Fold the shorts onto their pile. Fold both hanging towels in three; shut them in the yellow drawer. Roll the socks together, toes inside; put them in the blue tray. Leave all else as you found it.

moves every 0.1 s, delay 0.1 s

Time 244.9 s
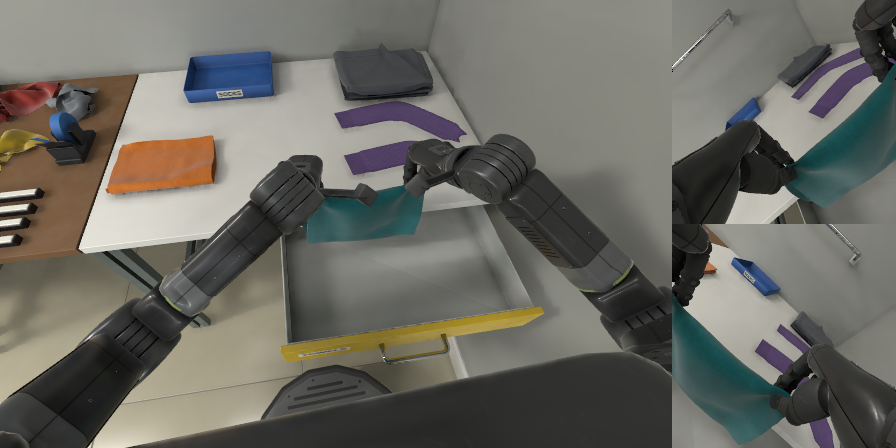C556 R541623355494598517468482593003t518534625i522552626m506551625r487548621l472549609e608606277 L491623346500598519499519402001t518462626i521445627m504448626r488453621l472451610e430615276 E490556

R499529499 L500530499
R499528500 L499528500
R499525500e499504492 L498525501
R499520501e499503495 L498520501
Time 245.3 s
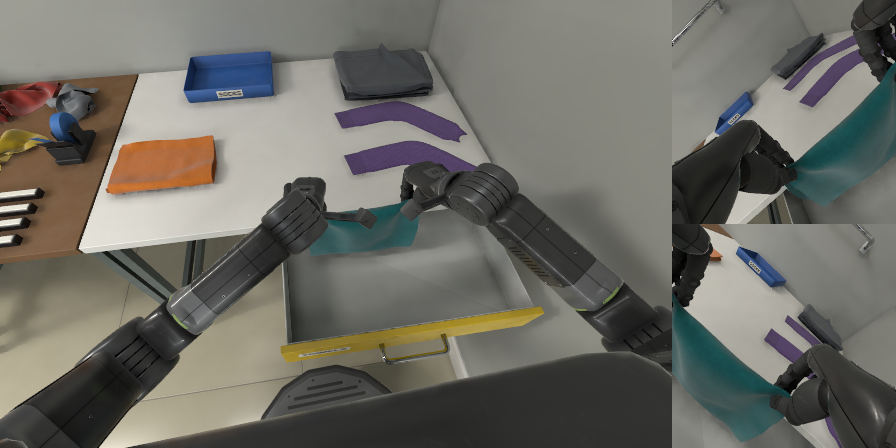C556 R541636354494599516468483593003t518534625i522552626m506551625r487548621l472549609e608609271 L492636346500599517499517402001t518462626i521445627m504448626r488453621l472451610e430619270 E490556

R499513501 L499514501
R499506500 L500506501
R499502500
L499499499
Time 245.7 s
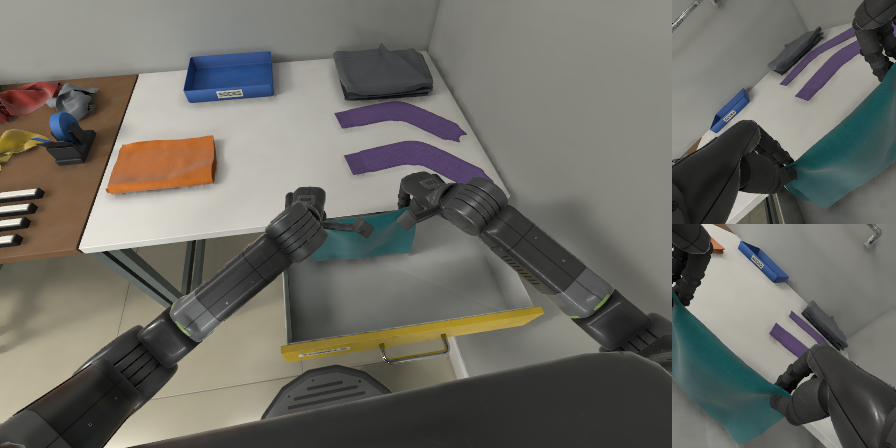C556 R541642354494599516468483593003t518534625i522552626m506551625r487548621l472549609e607610269 L492642346500598517499517402001t518462626i521445627m504448626r488453621l472451610e429620268 E490556

L499499499
hold
hold
hold
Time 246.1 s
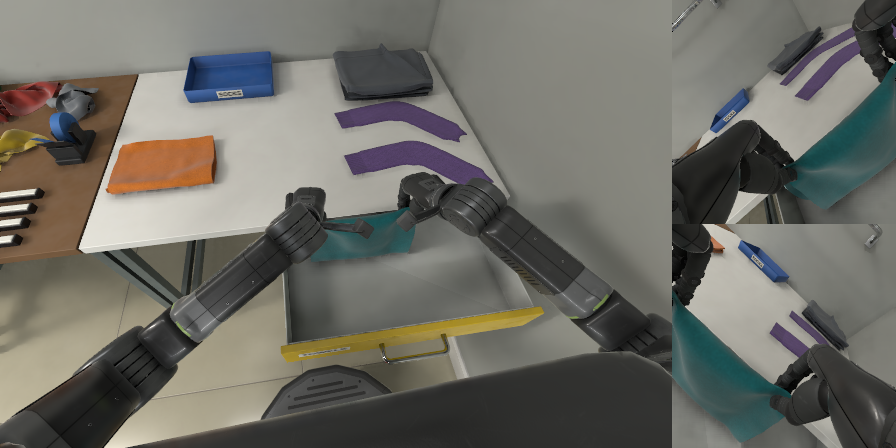C556 R541643355494599516468483593003t518534625i522552626m506551625r487548621l472549609e607610269 L492642346500598517499517402001t518462626i521445627m504448626r488453621l472451610e429620268 E490556

R498498500 L498499500
hold
L498499500
R499499500
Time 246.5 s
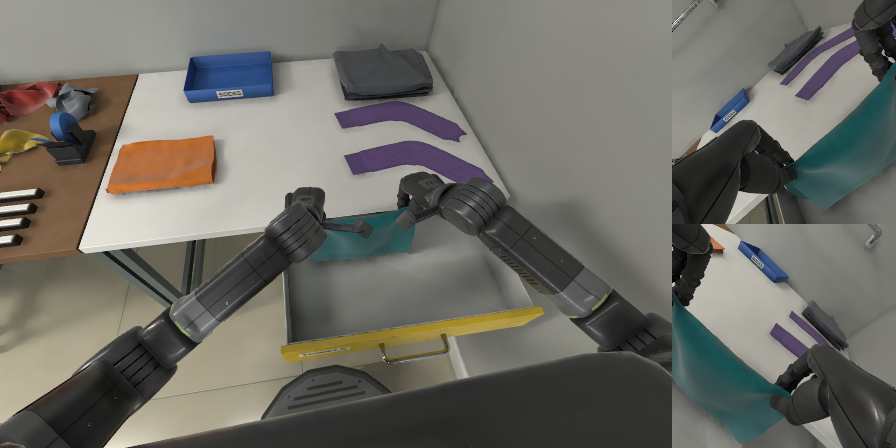C556 R541642355494599516468483593003t518534625i522552626m506551625r487548621l472549609e607610270 L491642346500598517499517402001t518462626i521445627m504448626r488453621l472451610e429620268 E490556

hold
hold
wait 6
R499501499 L499502499
R500504497 L499505497
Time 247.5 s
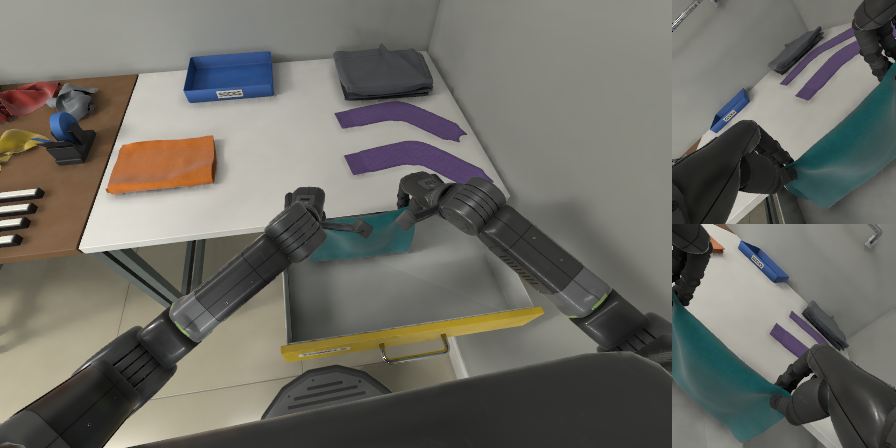C556 R541642355494599516468483593003t518534625i522552626m506551625r487548621l472549609e607610270 L491642346500598517499517402001t518462626i521445627m504448626r488453621l472451610e429620268 E490556

R500509494499500500500 L500509495499500500500
R500513492 L500512492498500500500
R501516489498500499500 L501515489
R501515487 L501516487499500500500e497504492
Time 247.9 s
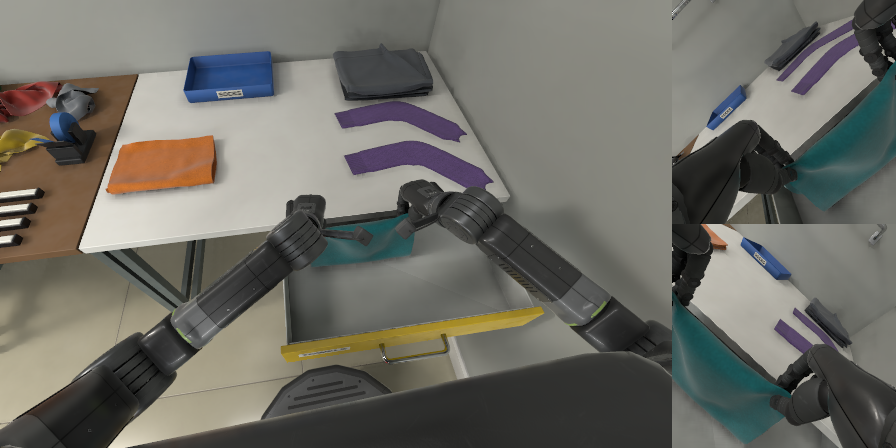C556 R541647352494599515468484593003t518534625i522552626m506551625r487548621l472549609e607611267 L492647344500599516498516401001t518462626i521445627m504448626r488453621l472451610e429621266 E490556

R502514485498500499500 L502516485498500500500
R502514483 L502515483
R502514482 L502513482498500499500
R502514481498500499500 L502513480
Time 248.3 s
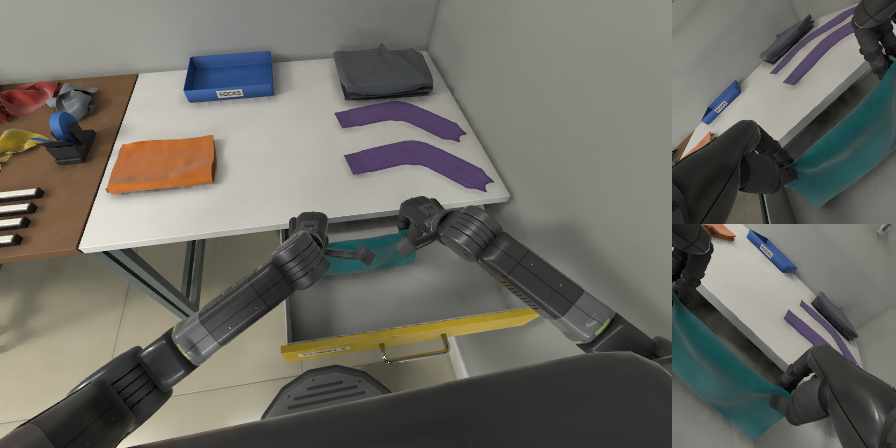C556 R542654345495599512468487594003t518534625i522552626m506551625r487548621l472549609e608612262 L493654337500599514498514401001t518462626i521445627m504448626r488453621l472451610e428623262 E490556

R502513480 L502513480498500500500
R502513480498500499500 L502514481
R502513481 L502514482498500500500
R502513482498500500500 L502514482
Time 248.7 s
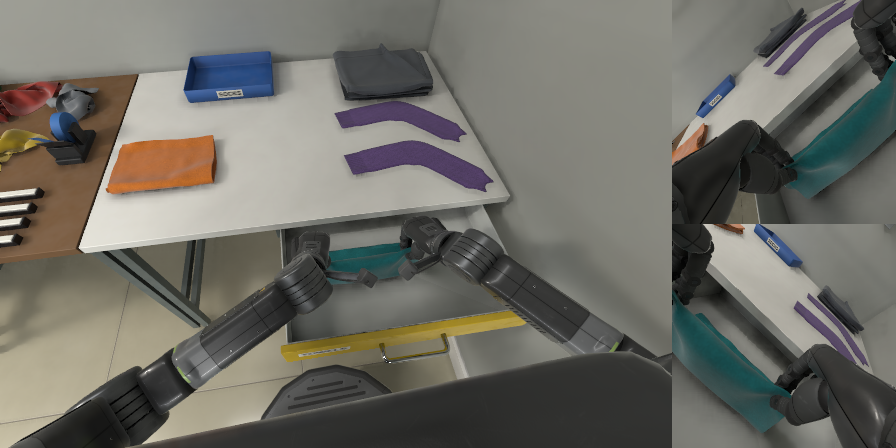C556 R543660337496599510468489594003t518534625i522552626m506551625r487548621l472549609e610612255 L494660329500599512498512401001t518463626i521445627m504448626r488453621l472451610e428626256 E490556

R502514483498500499500 L503514482498500500500
R502515483498500499500 L502515483498500500500
R502516483 L502515484498500500500e499502491
R502515483498500499500 L502515484498500500500e498502491
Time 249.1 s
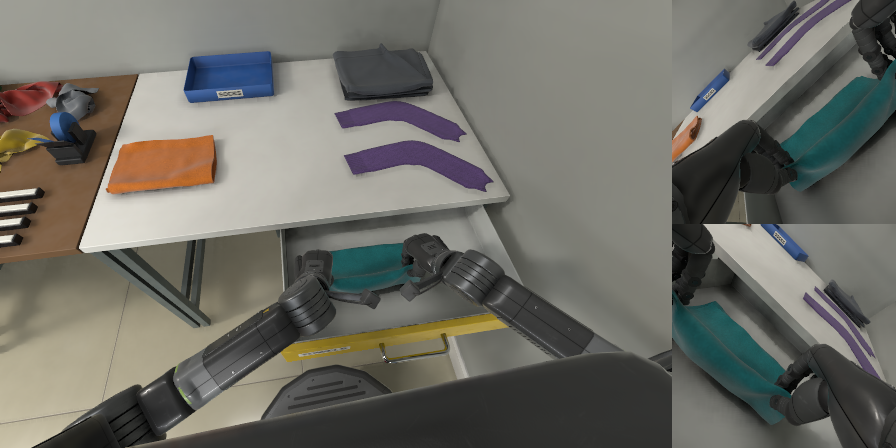C556 R545666330497600508468492594003t518534625i522552626m506551625r487548621l472549609e610612249 L495666321500600509498509400001t518463626i521445627m504449626r488453621l472451610e428628250 E490556

R502515484498500499500 L502515484498500500500e500503490
R502515484498500499500 L502516484498500500500e500503489
R501513485 L501514485498500500500
R501512487498500500500 L501512487
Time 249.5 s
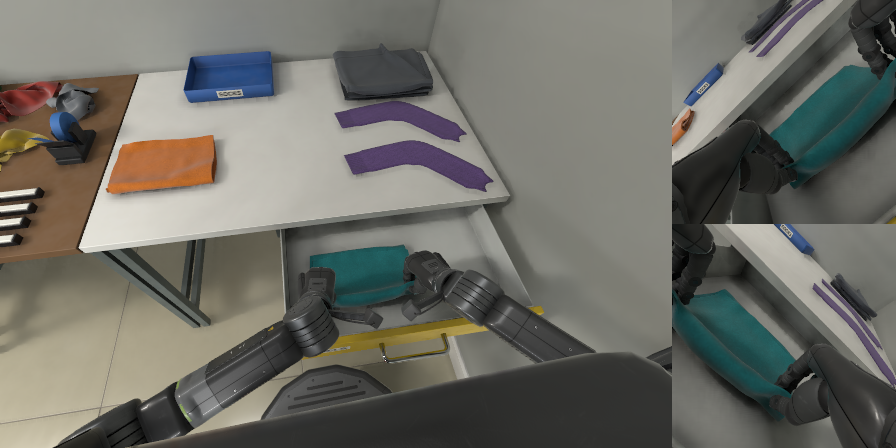C556 R546673322498600506467494594003t518534625i522552626m506551625r487548621l472549609e610611243 L497673314500600507498507400001t518463626i521445627m504449626r488453621l472451610e428629246 E490556

R501508492 L500508491499500500500
R500505495 L500505495
L500502499
hold
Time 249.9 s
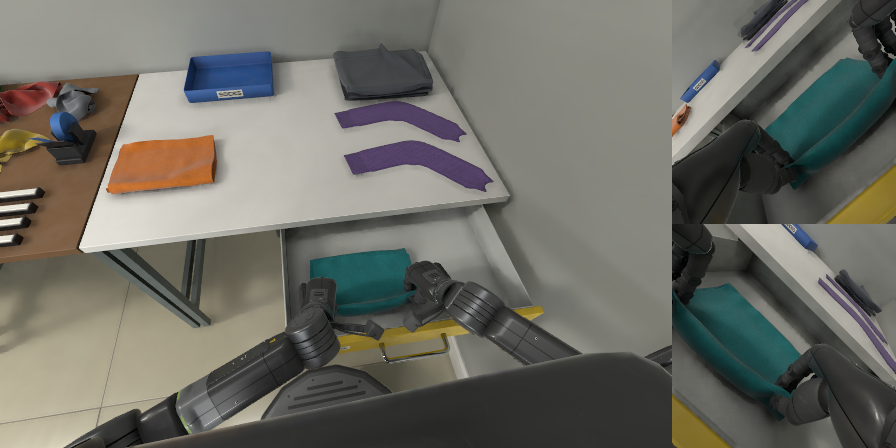C556 R546676319498600505468495594003t518534625i522552626m506551625r487548621l472549609e610611240 L497676311500600506498506400001t518463626i521445627m504449626r488453621l472451610e428629243 E490556

hold
hold
hold
R499500501
L499500501
R499500501 L499500502
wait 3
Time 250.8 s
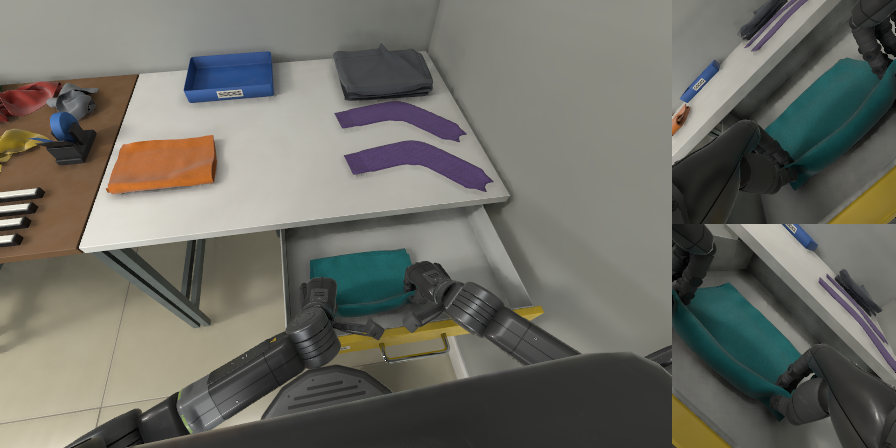C556 R546676319498600505468495594003t518534625i522552626m506551625r487548621l472549609e610611240 L497676311500600506498506400001t518463626i521446627m504449626r488453621l472451610e428629243 E490556

R499502499501500500500 L499503498
R500505497502500500500 L499505496501500500500
R500506495502500500500 L499506495502500500500
R500505496502500500500 L500506496502500500500
R500504497 L500504498
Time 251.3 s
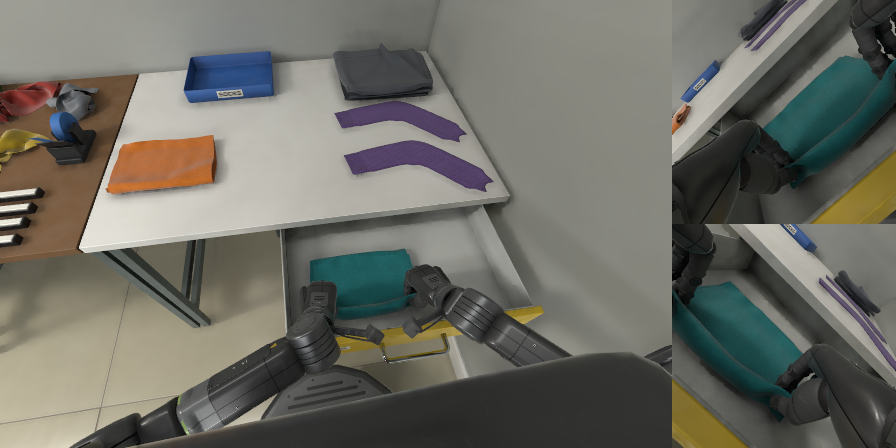C556 R546678318497600507467493594003t518534625i522552626m506551625r487548621l472549609e609612238 L497678310500600507498507400001t518463626i521445627m504449626r488453621l472451610e428630242 E490556

L500501500501500499500
hold
hold
R499499501 L499499500
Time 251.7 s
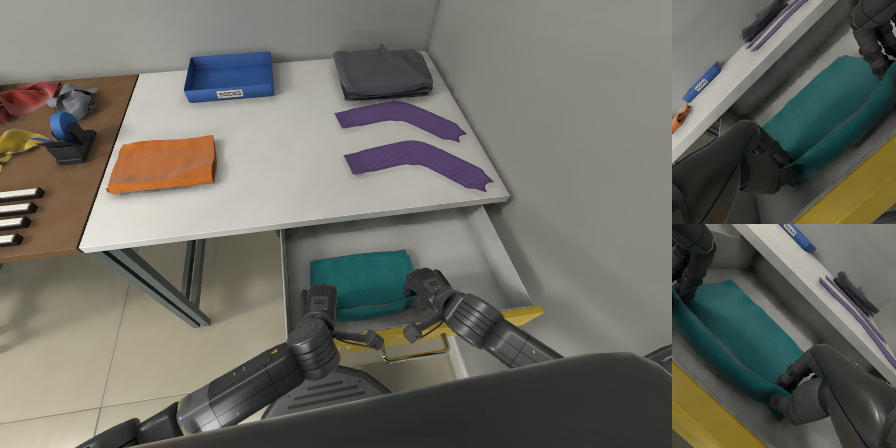C556 R547679317497600508468492594003t518534625i522552626m506551625r487548621l472549609e609612236 L497679309500600509498509400001t518463626i521445627m504449626r488453621l472451610e428630241 E490556

Rt501529487i498484493m499497497r500505501l499505501 Lt501469486i499517493m501506496r499494501l499495501
Rt499506496i500506500m498512500r499516502l496515502 Lt499494496i500498499m500489499r499482502l498484502
Rt497486500i499521500m499519501r500526501l499525501 Lt497517499i500481499m500474501r499473501l499477501
Rt497481500i498524499m500522501r500524500l501524499 Lt497523499i500480499m500479500r500476500l501480499
Rt498479501i498521498m500517500r501514499 Lt498525499i500479497m500484499r501487499
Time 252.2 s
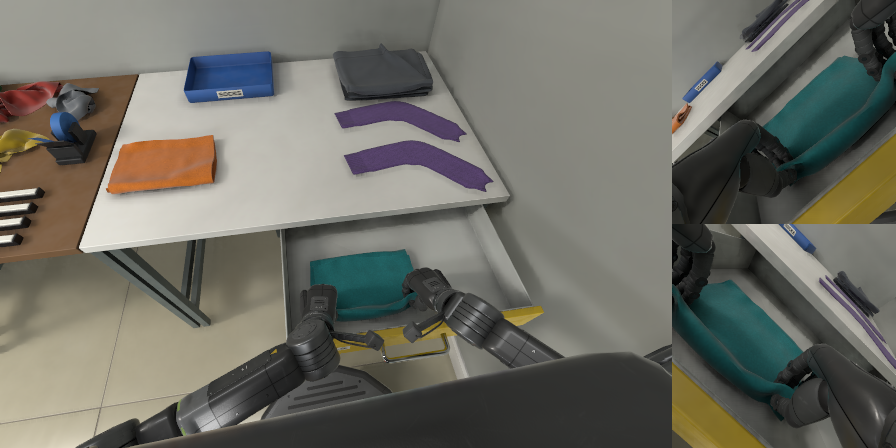C556 R547679317497600508468492594013t517534623i522560627m504562625r486563623l469564611e609612236 L497679309500600509498509400011t517464624i521439627m504437626r486437623l470436611e427630240 E490556

Rt499491500i499509499m500509500r501506499l502507498 Lt499511499i500491498m500495498r501494499l502492498
Rt500498500i500502500m500503500 Lt500502500i500498500l501494499
Ri500499500
hold
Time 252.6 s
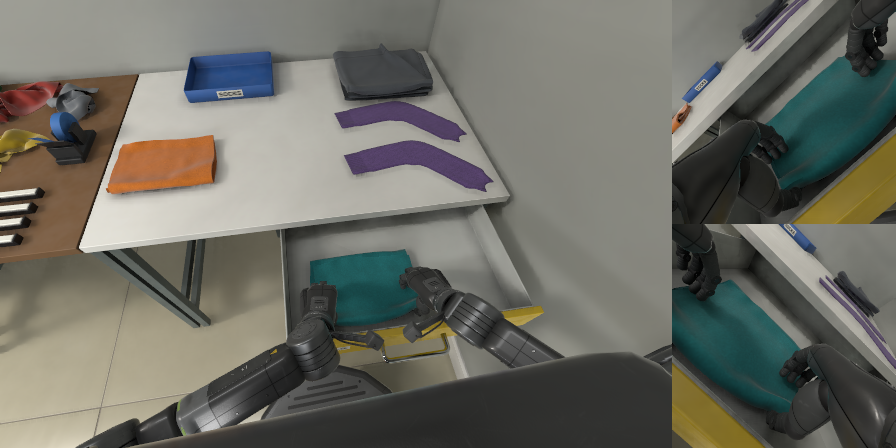C556 R547679317497600508468492594049t515515624i521579625m504578625r487578622l473580609e609612236 L497679309500600509498509400049t515486624i521421625m504422625r487422622l472422609e427630240 E490556

Ri500499500m500499500 Li500501500
hold
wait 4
R500495500t500498500i500503500m500503500r500503500l500503500 L499496500499500500500t500502500i500497500m500497501r500497500l500497500
R500489499499500500500 L499490499
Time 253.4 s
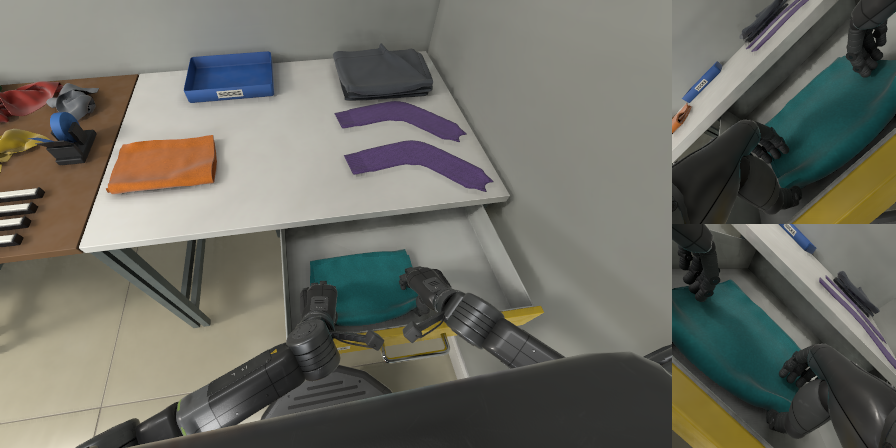C556 R547679317497600508468492594047t515516624i521578625m504578625r488578622l473580609e609612236 L497679309500600509498509400047t515485624i521422625m504422625r487422622l472420609e427630240 E490556

R501481498498500500500t500498500i500502500 L499481498498500500500m500498500
R501474499498500499500 L498474498498500500500e498499505
R499467501 L496467501e497498508
R496464504 L493464503e496497509
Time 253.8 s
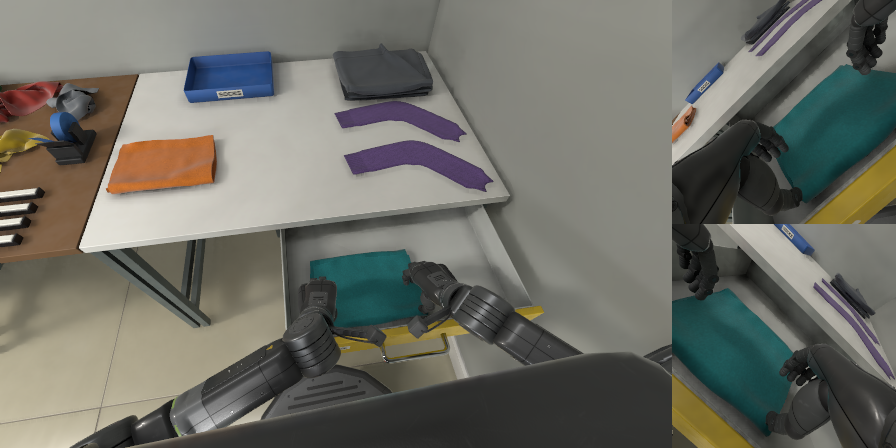C556 R547670316498600506468494594052t515514624i521580625m504580625r488581622l473583609e612609238 L497670308500600507498507400051t515486624i521420625m504420625r487419622l472417609e427629241 E490556

R493462508e508493517 L488462508
R489462513500500500500 L484463512500500500500
R486465516501500501500 L481465515501500500500
R485469518 L479468517502500500500
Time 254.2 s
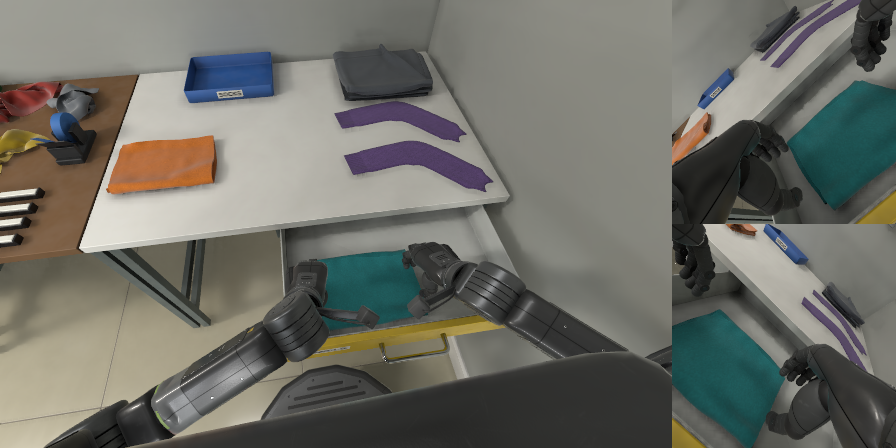C556 R544654320498600506468493594052t515514624i521580625m504580625r488581622l473583609e615607244 L492654311500600507498507400051t515486624i521420625m504420625r487419622l472417609e424628246 E490556

R484472519502500501500 L479472518502500500500
R484476520503500501500 L479477518502500500500
R483479520504500501500 L479479519503500500500
R482479522504500501500 L477479522504500500500e483490512
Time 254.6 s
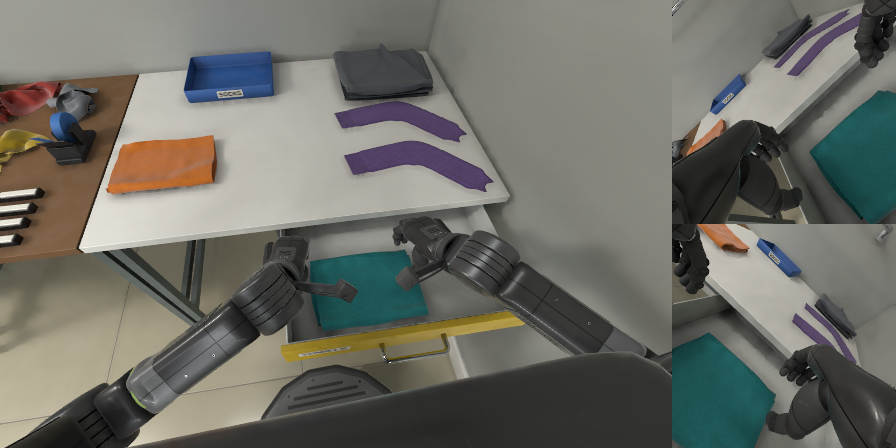C556 R538643328496599510468489594052t515514624i521580625m504580625r488581622l473583609e611611253 L483643319500599511498511401051t515486624i521420625m504420625r487419622l472417609e419625250 E490556

R480480524504500501500 L476481523504500500500e482489511
R478482525504500501500 L476482524504500500500e483489510
R476483526504500501500 L475483526505500500500
R476485528504500501500 L473485528505500500500
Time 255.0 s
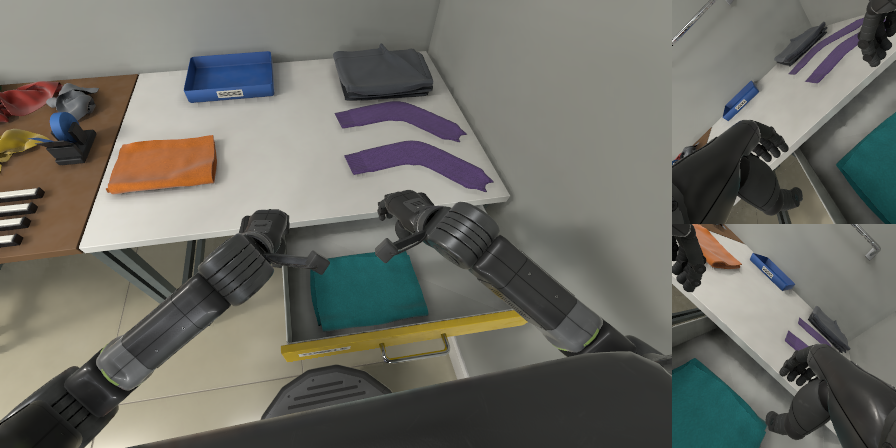C556 R529635338494599516468483593052t515514624i521580625m504580625r488581622l473583609e602616264 L474635329500599517498517401051t515486624i521420625m504420625r487419622l472417609e412621255 E490556

R474486530504500502500 L472487530504499500500
R473489530504500502500 L472489530504499500500
R475491528504500501500 L474491528504500500500
R478494525503500501500 L477494525504500500500
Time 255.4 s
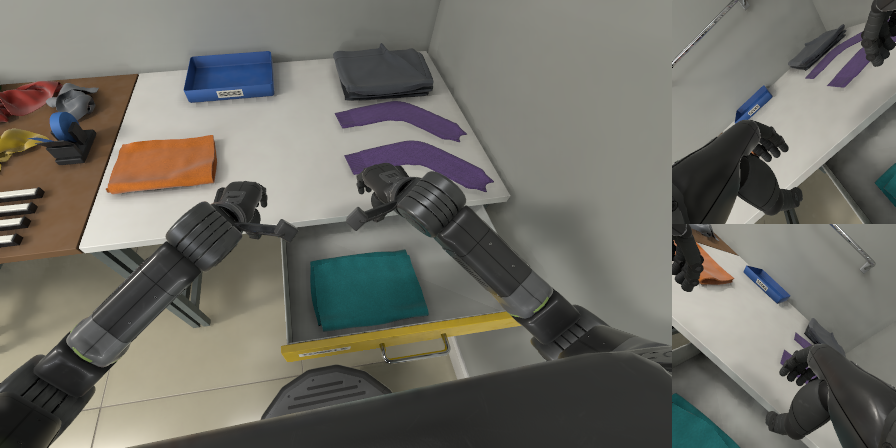C556 R518630351492597521469478592052t515514624i521580625m504580625r488581622l473583609e590619276 L462630342500597523499523403051t515486624i521420625m504420625r487419622l472417609e406616258 E490556

R484496518502500501500 L484497517
R490498510502500501500 L490498511502500499500
R496499504 L496498504
hold
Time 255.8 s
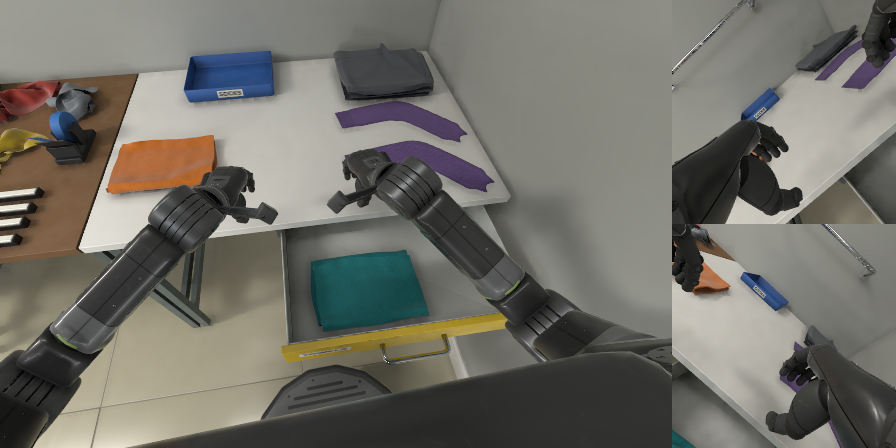C556 R512629358492597524469475592052t515514624i521580625m504580625r488581622l473583609e583620282 L456629349501597526499526403051t515486624i521420625m504420625r487419622l472417609e403613259 E490556

L500499499
hold
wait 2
R501499499 L501499499
R502499499 L501499498
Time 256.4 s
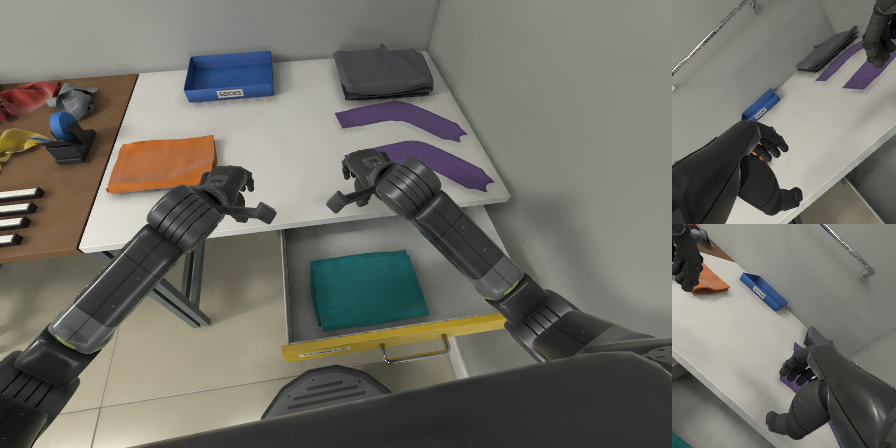C556 R512629358491597524469474592052t515514624i521580625m504580625r488581622l473583609e582620282 L456628349501597526499526404051t515486624i521420625m504420625r487419622l472417609e402613259 E490556

hold
hold
hold
B500503500
B501510500
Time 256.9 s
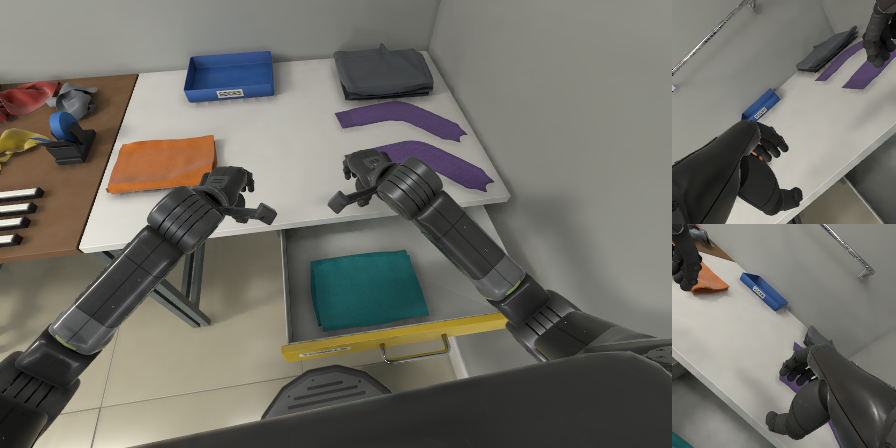C556 R513629358491597524469474592052t515514624i521580625m504580625r488581622l473583609e583620282 L456628349501597526499526403051t515486624i521420625m504420625r487419622l472417609e403613259 E490556

B502521499
L497500500500500500500 B503533498
B504543498
L496500499 B505551498
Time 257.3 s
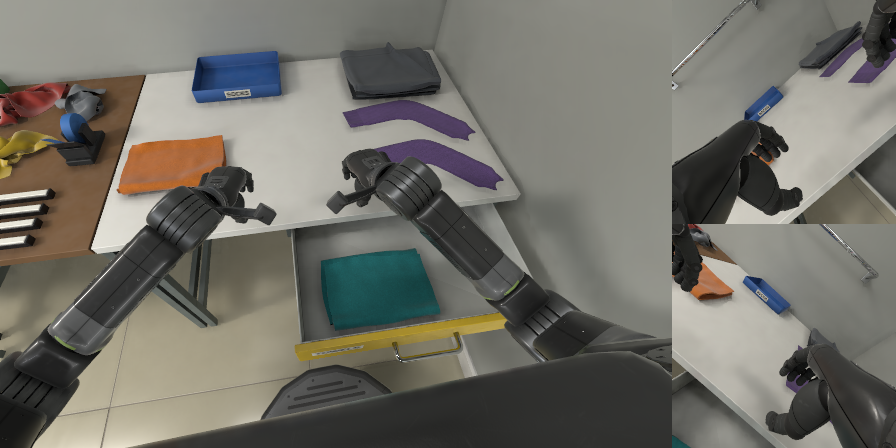C556 R511629358491597524469474591052t515514624i521580625m504580625r488581622l473583609e583620282 L455628349500597526498526403051t515486624i521420625m504420625r487419622l472417609e403613258 E490556

B505556498
B505560498
B505561498
B505562498
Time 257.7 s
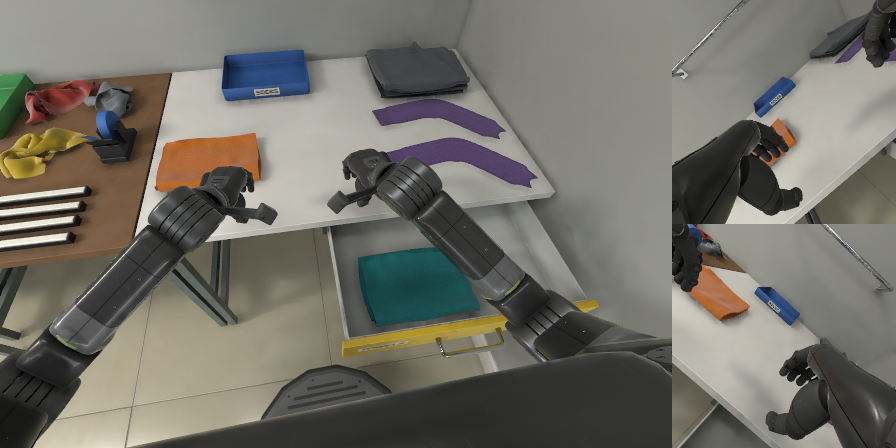C556 R513629358491597524469474592052t515514624i521580625m504580625r488581622l473583609e586620282 L456629349500597526499526403051t515486624i521420625m504420625r487419622l472417609e406613259 E490556

R499499499 B505559497
B505555497
B505549498
B504540499
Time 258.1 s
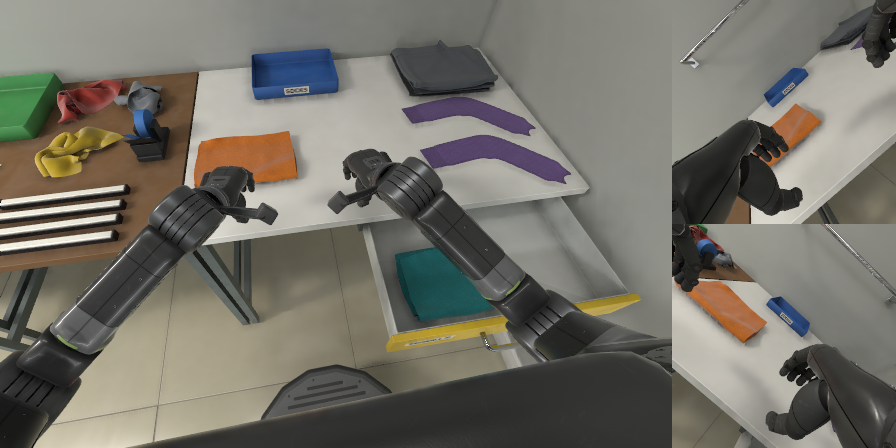C556 R513628358492597524469475592052t515514624i521580625m504580625r488581622l473583609e586620282 L457629349501597526499526403051t515486624i521420625m504420625r487419622l472417609e406613259 E490556

B503529499
B501518499
B500508500
hold
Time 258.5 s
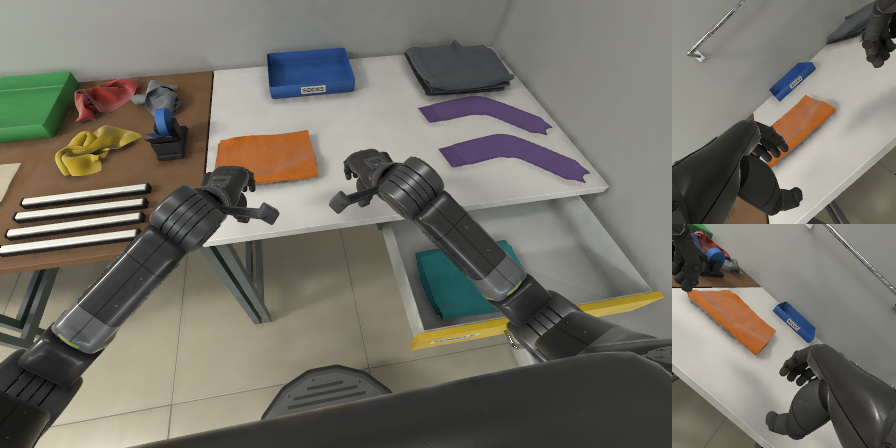C556 R514629358492597524469475592052t515514624i521580625m504580625r488581622l473583609e585620281 L457629349501597526499526403051t515486624i521420625m504420625r487419622l472417609e405613259 E490556

hold
hold
hold
hold
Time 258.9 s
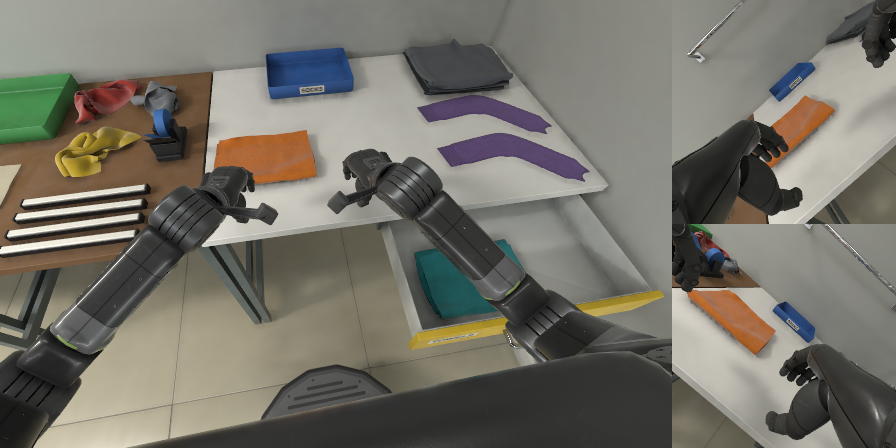C556 R513629358491597524469474592052t515514624i521580625m504580625r488581622l473583609e582620282 L456628349500597526498526403051t515486624i521420625m504420625r487419622l472417609e402613259 E490556

hold
hold
hold
E507498
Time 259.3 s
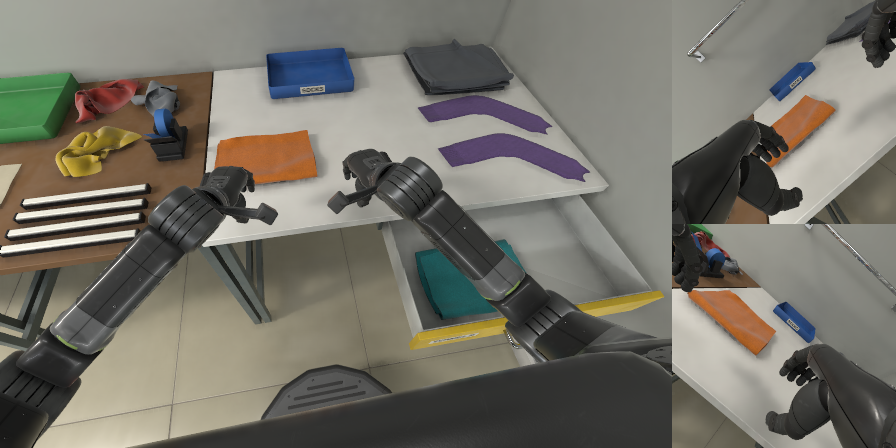C556 R513629358491597524469474592052t515514624i521580625m504580625r488581622l473583609e583620282 L456629349500597526499526403051t515486624i521420625m504420625r487419622l472417609e403613259 E490556

E524495
E540492
E542492
hold
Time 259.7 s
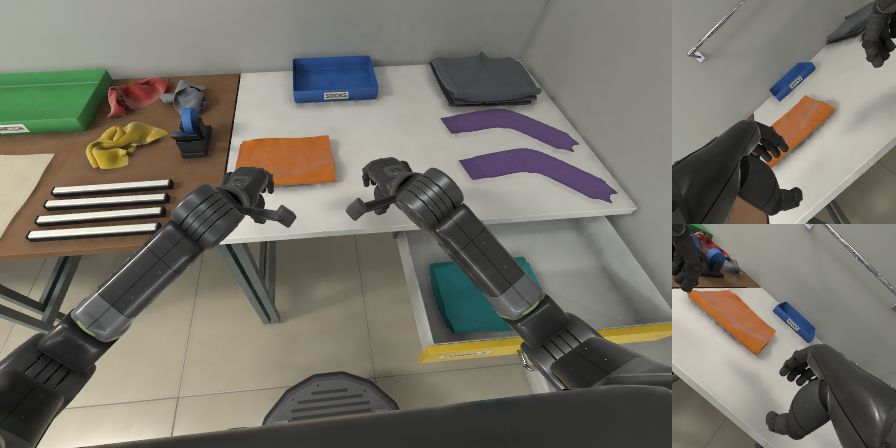C555 R526629356494597525478474594052t515514624i521580625m504580625r488581622l473583609e587620273 L468629353503597526489526404051t515486624i521420625m504420625r487419622l472417609e406613269 E496555

hold
hold
hold
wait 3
R497500504 L498500503
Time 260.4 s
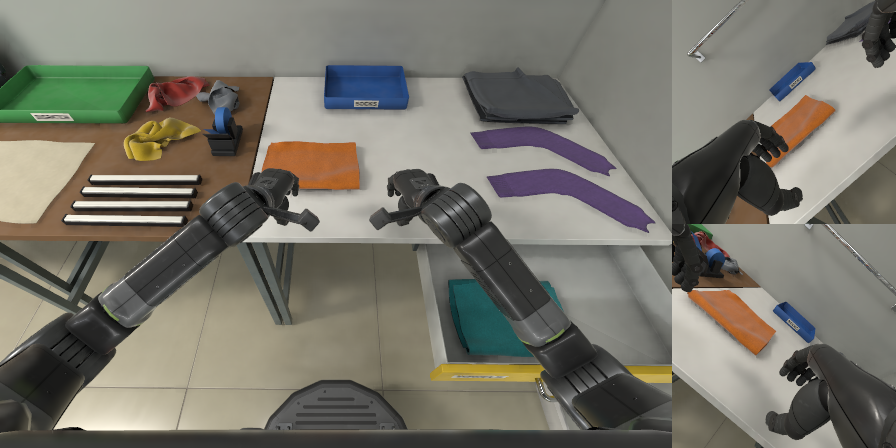C554 R534629354496597525485474596052t515514624i521580625m504580625r488581622l473583609e590621266 L477629354505597526482526405051t515486624i521420625m504420625r487419622l472417609e409614275 E500554

R493502509501500500500 L495502509501500500500
R487504517502500500500 L489504518
R482506525502499500500 L485506525502499499500
R478508532503499500500 L482508531503499499500
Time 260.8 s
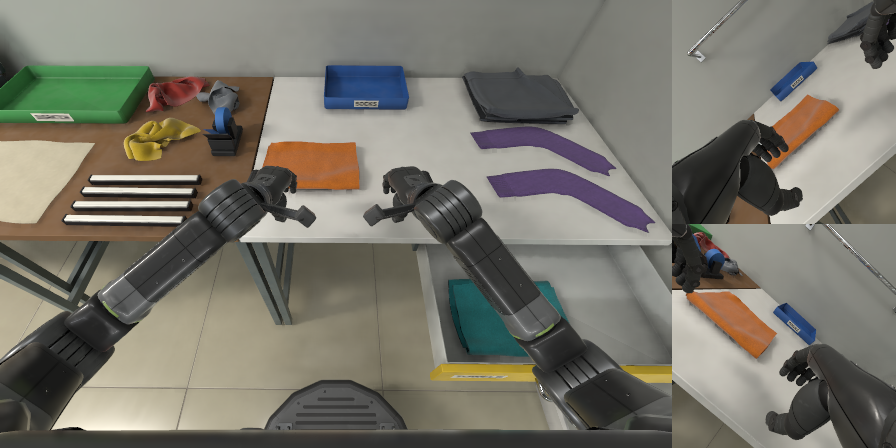C554 R531630358496596526485473595052t515514624i521580625m504580625r488581622l473583609e587621269 L475630359505596526482527405051t515486624i521420625m504420625r487419622l472417609e408613276 E500554

R476509535503499501500 L481509534503500500500
R475509535503499501500 L480509534503500500500
R475508534503499501500 L480509533503499499500
R477507531504500500500e484488524 L482507531503499499500
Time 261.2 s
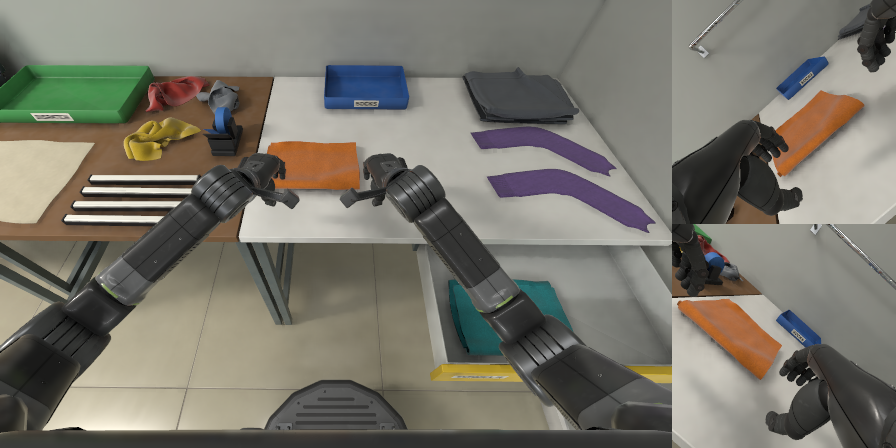C554 R522634373495595529484470594052t515514624i521580625m504580625r488581622l473583609e576620278 L467634373505595530482530406051t515486624i521420625m504420625r487419622l472417609e407610278 E500554

R480507527503500500500e489486523 L485506527503499499500
R486505521503500501500 L489504520
R492502512 L494502511
R497499504 L497500504501500500500
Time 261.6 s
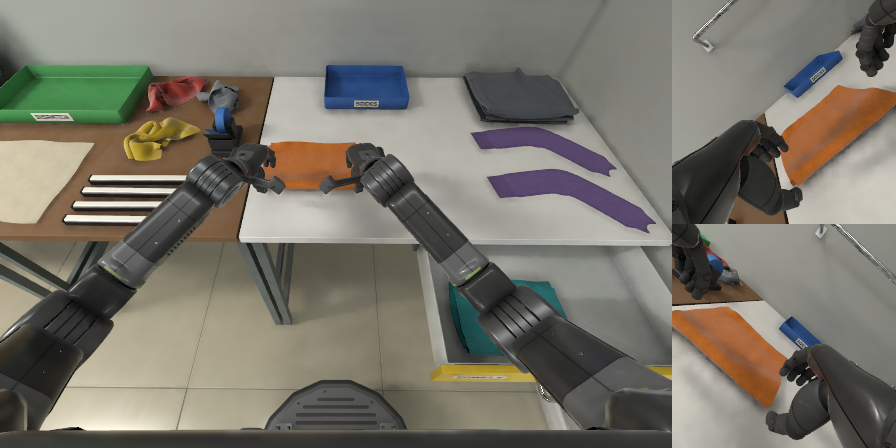C554 R513638385494594533484467593052t515514624i521580625m504580625r488581622l473583609e570615286 L460638385506594533484533407051t515486624i521420625m504420625r487419622l472417609e408608282 E500554

hold
R501499499
L501498499
hold
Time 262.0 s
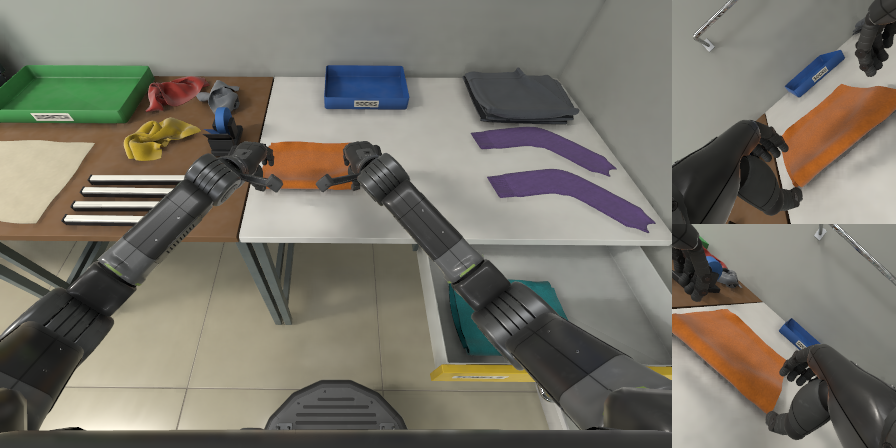C554 R512638386494594534484466593052t515514624i521580625m504580625r488581622l473583609e569615287 L459638386506594533484534407051t515486624i521420625m504420625r487419622l472417609e408608282 E500554

hold
L502498499
hold
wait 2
R501500503 L501500503
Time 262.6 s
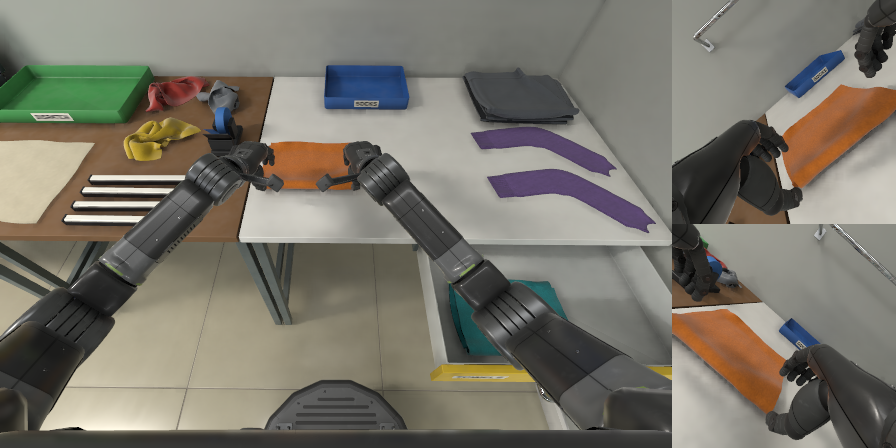C554 R512638386494594534484466593052t515514624i521580625m504580625r488581622l473583609e569615287 L460638386506594533484534407051t515486624i521420625m504420625r487419622l472417609e409608282 E500554

R500503508499500499500 L501503508499500501500
R499508514498500499500 L502508514498500501500
R498512517497500500500 L502512518497500500500
R499516516497500500500 L502515516497500500500
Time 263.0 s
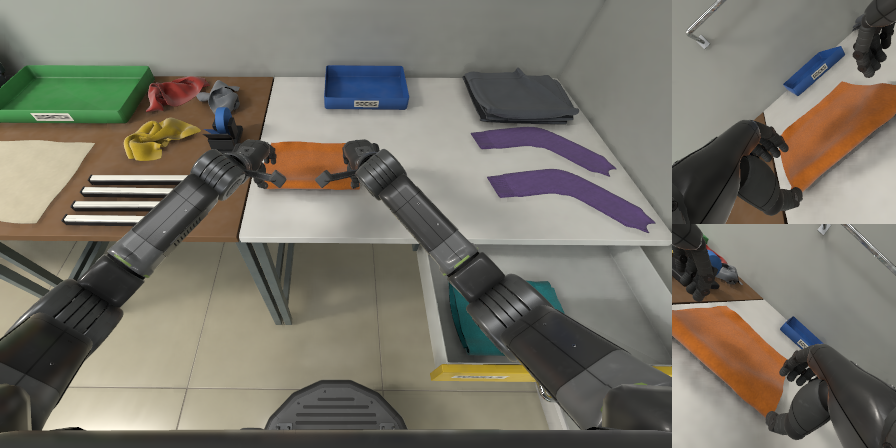C554 R512641391495595532483468593052t515514624i521580625m504580625r488581622l473583609e567613290 L460641391505595531484532407051t515486624i521420625m504420625r487419622l472417609e411608285 E500554

R499518512497500500500 L501518512497500501500
R499520507497500500500 L501520507498500501500
R500519504498500499500 L502519504498500500500
R500516501 L501516501
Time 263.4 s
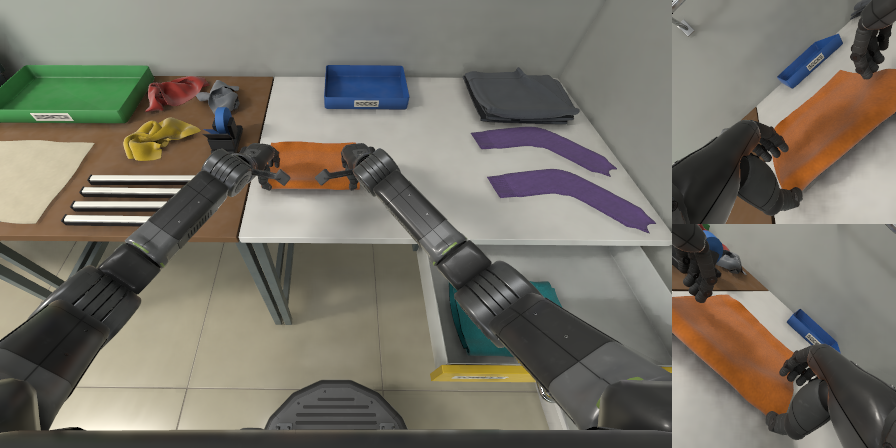C554 R511650395495596527483473595052t515514624i521580625m504580625r488581622l473583609e562610293 L460649395505596527483527405051t515486624i521420625m504420625r487419622l472417609e416607289 E500554

R500510500499500500500 L501510500499500500500
R500505499 L500505499
hold
hold
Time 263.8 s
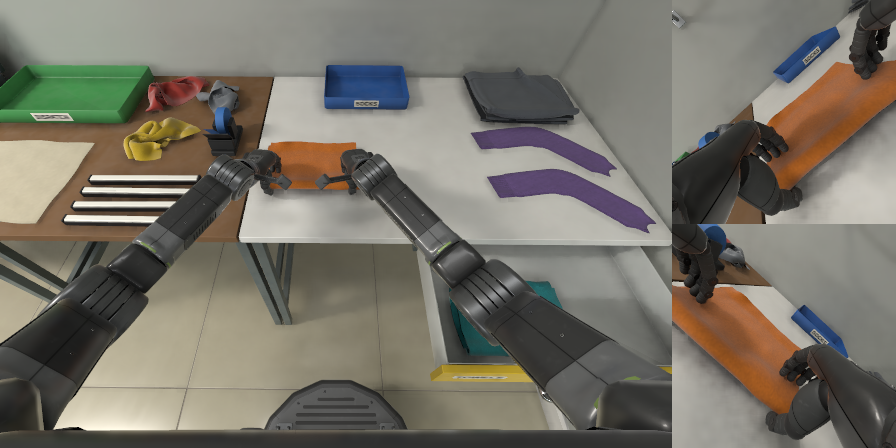C554 R511654396495597525483474595052t515514624i521580625m504581625r488581622l473583609e560610294 L460654396505597525483526405051t515486624i521420625m504420625r487419622l472417609e419607290 E500554

hold
Rt500506500i500495500m500495500r500495500l500494500 L501499499t500494500i500505500m500505500r500505500l500505500
R501500499
Ri500495500m500495500r500495500l500494500 Li500505500m500505500r500505500l500505500
Rt500504500i500495500m500495500r500494500l500494500 Lt500496500i500505500m500505500r500505500l500505500
Rt500504500i500495500m500495500l500495500 L501499499t500496500i500505500m500505500r500505500l500505500
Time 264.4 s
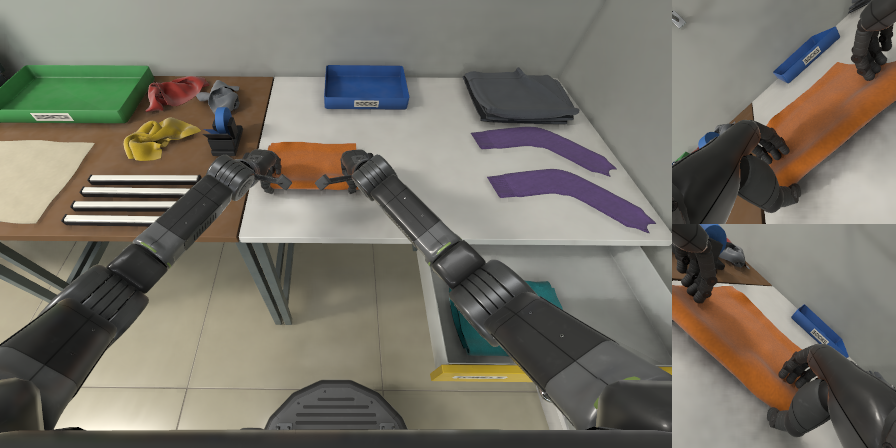C554 R511654396495597525483474595042t515519624i521576625m504576625r488576622l473577609e560610294 L460654396505597526483526405041t515481625i521424625m504425625r487424622l472422609e419607290 E500554

Ri500495500m500495500r500494500l500495500 Lt500496500i500505500m500505500r500505500l500505500
Rt500504500i500495500m500495500r500494500l500495500 Lt500496500i500505500m500505500r500505500l500505500
R500499500t500504500i500495500m500495500r500494500l500495500 L500499500t500495500i500505500m500505500r500506500l500505500
R500500500t500504500i500495500m500495500r500494500l500495500 Lt500495500i500505500m500505500r500506500l500505500
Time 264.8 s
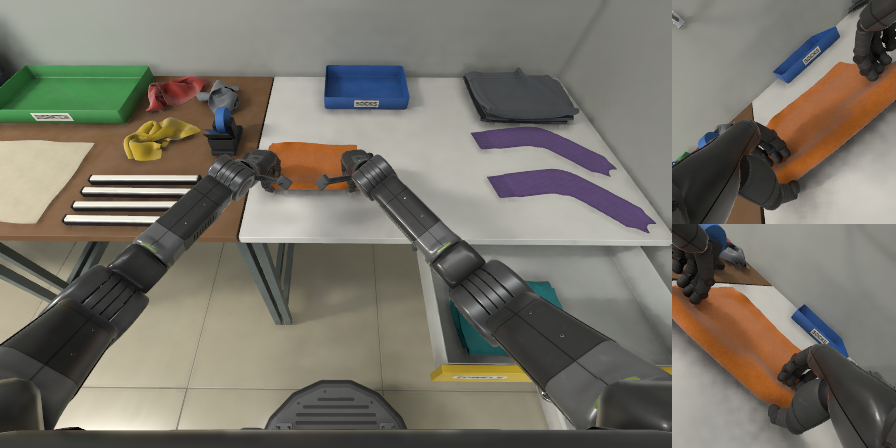C554 R511654396495597525483474595032t515523624i521570625m504570626r488569622l473570609e560610294 L461654396505597526483526405031t515477625i521431626m504431625r487430622l472429609e419607290 E500554

R501500500t500505500i500495500m500494500r500494500l500495500 L501500500t500495500i500506500m500505500r500506500l500505500
Rt500505500i500494500m500494500r500494500l500495500 Lt500495500i500506500m500505500r500506500l500505500
R501500500t500505500i500494500m500494500r500494500l500495500 Lt500495500i500506500m500505500r500506500l500505500
R501501500t500506500i500494500m500494500r500494500l500496500 L500500499t500494500i500506500m500505500r500506500l500505500
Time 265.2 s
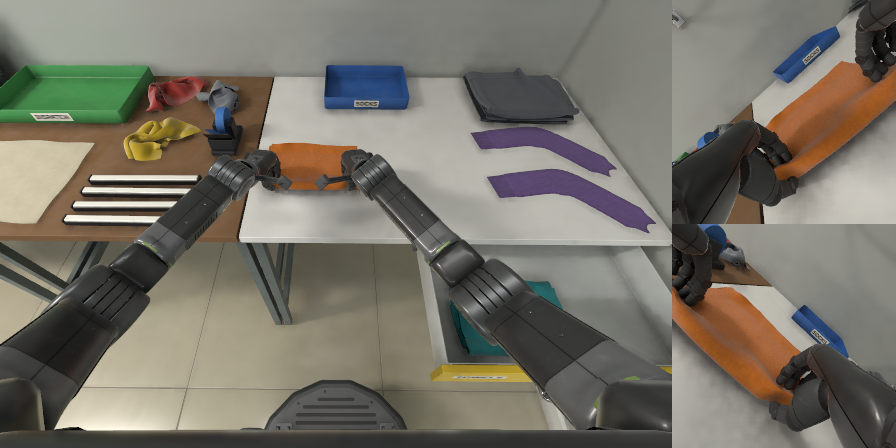C554 R511654396495597526483474595022t515527625i521564626m504565626r488561622l473564609e560610294 L461654396505597526483526405020t515472625i521437626m504436625r487438622l472435609e419607290 E500554

Rt499506499i500493499m500493499r500494500l500496500 Lt499494500i500507500m500505500r500506500l501505500
R502502499t499507499i500493499m500493499r500494499l500495500 L500501500t499493499i500508499m500506499r500506500l501505500
Rt499507500i500493500m500492499r500494499 Lt499492499i500509499m500506499r500506500l500505500
R502503499t499501500i500493500m500498499r500494500l500495500 L500501500t499496499i500509499m500506500r500506499l500505500
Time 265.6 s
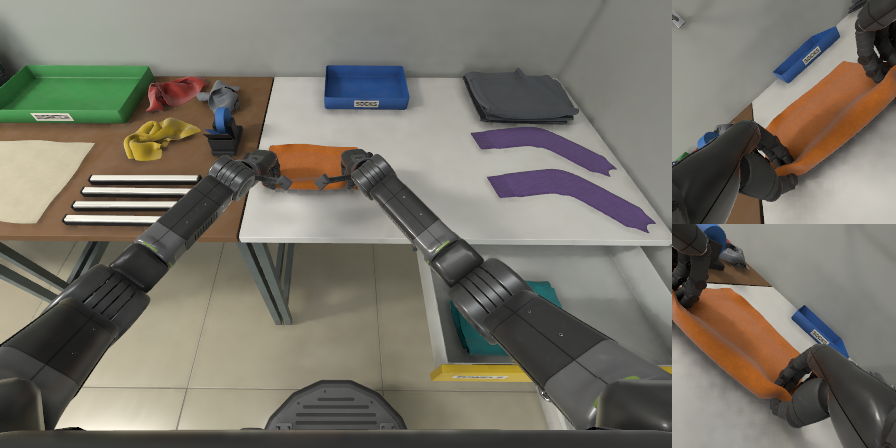C554 R511654397495596526483474595013t516531625i521559626m504560626r487554622l473558609e559610294 L461654396505597526483526405011t516468625i521442627m504441626r487445622l473441609e419607291 E500554

Ri500491498r500495500l500495500 Li500504499m500506500r500506499l500505500
Ri500490497l500495500 L500502500i499503498m500507499l500505500
Rt499511498i499493498m500495499r500499500l500496500 Li499501499m500508499l500505500
R502503499t500516496i499492497m500494498 Lt500491498i500505498m501503498
